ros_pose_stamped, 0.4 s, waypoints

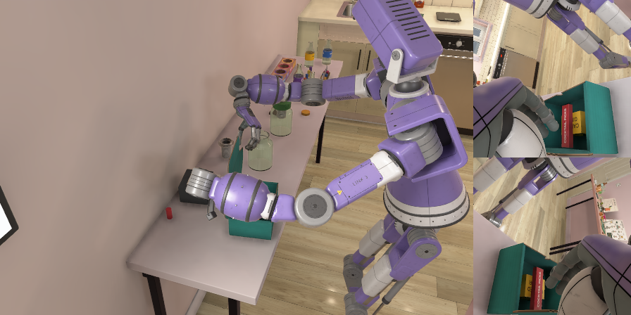R 527 -139 197, 25 43 -87, -86 50 1, 39, tips 15 19 124, 21 74 125, 4 74 125, -12 75 122. L 525 201 197, 29 -41 -87, 81 58 0, 39, tips 15 -20 124, 21 -73 126, 4 -74 126, -13 -74 122. Base. Camera 309 1124 1023, 16 -81 -57, -98 -18 -2
right_pose: {position: {x: 0.5267, y: -0.1394, z: 0.1971}, orientation: {x: -0.481, y: 0.838, z: 0.131, w: 0.223}}
right_gripper: {position: 0.0393}
right_thumb: {thumb_x: 0.0150, thumb_y: 0.0195, thumb_z: 0.1243}
right_index: {index_x: 0.0210, index_y: 0.0735, index_z: 0.1251}
right_middle: {middle_x: 0.0043, middle_y: 0.0740, middle_z: 0.1251}
right_ring: {ring_x: -0.0122, ring_y: 0.0748, ring_z: 0.1218}
left_pose: {position: {x: 0.5252, y: 0.2009, z: 0.1973}, orientation: {x: 0.441, y: 0.860, z: -0.119, w: 0.230}}
left_gripper: {position: 0.0390}
left_thumb: {thumb_x: 0.0148, thumb_y: -0.0196, thumb_z: 0.1243}
left_index: {index_x: 0.0208, index_y: -0.0734, index_z: 0.1255}
left_middle: {middle_x: 0.0036, middle_y: -0.0738, middle_z: 0.1257}
left_ring: {ring_x: -0.0127, ring_y: -0.0745, ring_z: 0.1216}
base: {forward: 0.0000, left: 0.0000, turn_left: 0.000}

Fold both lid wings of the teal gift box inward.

right_pose: {position: {x: 0.5356, y: -0.1215, z: 0.1631}, orientation: {x: -0.480, y: 0.839, z: 0.131, w: 0.223}}
right_gripper: {position: 0.0276}
right_thumb: {thumb_x: 0.0153, thumb_y: 0.0266, thumb_z: 0.1242}
right_index: {index_x: 0.0210, index_y: 0.0676, index_z: 0.1251}
right_middle: {middle_x: 0.0042, middle_y: 0.0681, middle_z: 0.1251}
right_ring: {ring_x: -0.0122, ring_y: 0.0678, ring_z: 0.1218}
left_pose: {position: {x: 0.5340, y: 0.1863, z: 0.1653}, orientation: {x: 0.442, y: 0.859, z: -0.119, w: 0.230}}
left_gripper: {position: 0.0280}
left_thumb: {thumb_x: 0.0151, thumb_y: -0.0260, thumb_z: 0.1242}
left_index: {index_x: 0.0207, index_y: -0.0679, index_z: 0.1255}
left_middle: {middle_x: 0.0036, middle_y: -0.0699, middle_z: 0.1254}
left_ring: {ring_x: -0.0127, ring_y: -0.0689, ring_z: 0.1216}
base: {forward: 0.0000, left: 0.0003, turn_left: 0.000}
